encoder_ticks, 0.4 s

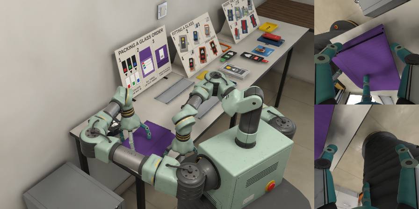R joints 95 4 -93 124 -120 104 63, 296 45 50, -1 -1 -100, -91 -42 1, 142, tips 0 -82 146, 71 41 147, -71 41 147. L joints 94 34 -91 92 -113 116 45, 490 162 81, -20 -7 -98, 88 43 -21, 123, tips 0 70 147, 61 -35 147, -59 -34 147. Torso joints 256. Base. Camera -509 704 1134, 67 -44 -60, -55 -83 0
3123,2089,993,3458,684,3226,2764,142,0,-82,146,71,41,147,-71,41,147,3122,2435,1015,3090,763,3365,2564,123,0,70,147,61,-35,147,-59,-34,147,256,0,0,2048

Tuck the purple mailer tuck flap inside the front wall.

3134,2093,996,3422,696,3221,2726,142,0,-82,146,71,41,147,-71,41,146,3100,2455,1048,3039,823,3367,2524,124,0,69,147,60,-35,147,-61,-36,146,256,0,0,2048
